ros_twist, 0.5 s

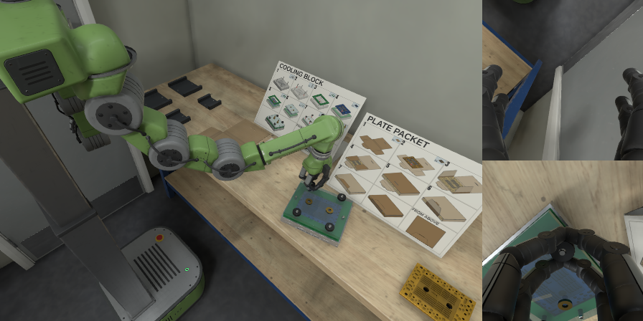R 535 -485 70, 0 1 -100, 93 -38 0, 0, tips 20 -1 144, 18 6 146, -18 6 146, -18 -5 145. L 134 489 -9, 0 0 -100, -70 71 0, 126, tips 18 74 147, 18 -74 147, -18 -74 147, -18 74 147. Base. Camera -91 -759 832, 50 50 -71, 71 -70 0

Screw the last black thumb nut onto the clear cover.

right_twist: {linear: {x: 0.000, y: -0.001, z: 0.000}, angular: {x: -0.01, y: 0.01, z: -0.83}}
right_gripper: {position: 0.000}
right_thumb: {thumb_x: 0.000, thumb_y: 0.000, thumb_z: 0.000}
right_index: {index_x: 0.000, index_y: 0.000, index_z: 0.000}
right_middle: {middle_x: 0.000, middle_y: 0.000, middle_z: 0.000}
right_ring: {ring_x: 0.000, ring_y: 0.000, ring_z: 0.000}
left_twist: {linear: {x: 0.000, y: 0.000, z: 0.000}, angular: {x: 0.00, y: 0.00, z: 0.00}}
left_gripper: {position: 0.126}
left_thumb: {thumb_x: 0.000, thumb_y: 0.000, thumb_z: 0.000}
left_index: {index_x: 0.000, index_y: 0.000, index_z: 0.000}
left_middle: {middle_x: 0.000, middle_y: 0.000, middle_z: 0.000}
left_ring: {ring_x: 0.000, ring_y: 0.000, ring_z: 0.000}
cmd_vel: {linear: {x: 0.000, y: 0.000}, angular: {z: 0.000}}
